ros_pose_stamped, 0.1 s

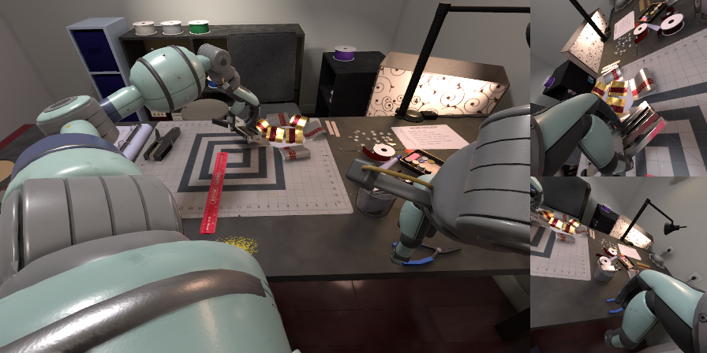R 358 113 204, -1 0 -100, 94 34 0, 46, tips 15 16 124, 21 78 126, 4 77 126, -12 78 122. L 427 648 101, -17 15 -97, -98 6 18, 43, tips 15 -13 124, 21 -71 125, 4 -71 125, -12 -72 122. Camera 96 68 492, 43 60 -67, 81 -59 -1
right_pose: {position: {x: 0.3584, y: 0.1132, z: 0.2037}, orientation: {x: -0.576, y: -0.818, z: 0.001, w: 0.003}}
right_gripper: {position: 0.0464}
right_thumb: {thumb_x: 0.0153, thumb_y: 0.0162, thumb_z: 0.1243}
right_index: {index_x: 0.0207, index_y: 0.0777, index_z: 0.1258}
right_middle: {middle_x: 0.0043, middle_y: 0.0774, middle_z: 0.1257}
right_ring: {ring_x: -0.0124, ring_y: 0.0783, ring_z: 0.1217}
left_pose: {position: {x: 0.4271, y: 0.6477, z: 0.1010}, orientation: {x: 0.675, y: -0.729, z: -0.114, w: 0.010}}
left_gripper: {position: 0.0432}
left_thumb: {thumb_x: 0.0147, thumb_y: -0.0129, thumb_z: 0.1242}
left_index: {index_x: 0.0209, index_y: -0.0706, index_z: 0.1255}
left_middle: {middle_x: 0.0037, middle_y: -0.0714, middle_z: 0.1250}
left_ring: {ring_x: -0.0123, ring_y: -0.0716, ring_z: 0.1223}

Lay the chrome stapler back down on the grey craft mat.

right_pose: {position: {x: 0.3583, y: 0.1129, z: 0.2039}, orientation: {x: -0.576, y: -0.818, z: 0.001, w: 0.003}}
right_gripper: {position: 0.0463}
right_thumb: {thumb_x: 0.0153, thumb_y: 0.0158, thumb_z: 0.1245}
right_index: {index_x: 0.0207, index_y: 0.0776, index_z: 0.1258}
right_middle: {middle_x: 0.0041, middle_y: 0.0781, middle_z: 0.1259}
right_ring: {ring_x: -0.0124, ring_y: 0.0781, ring_z: 0.1217}
left_pose: {position: {x: 0.4251, y: 0.6691, z: 0.0979}, orientation: {x: 0.620, y: -0.778, z: -0.095, w: -0.029}}
left_gripper: {position: 0.0284}
left_thumb: {thumb_x: 0.0161, thumb_y: -0.0472, thumb_z: 0.1160}
left_index: {index_x: 0.0200, index_y: -0.0516, index_z: 0.1203}
left_middle: {middle_x: 0.0040, middle_y: -0.0627, middle_z: 0.1221}
left_ring: {ring_x: -0.0120, ring_y: -0.0667, ring_z: 0.1212}
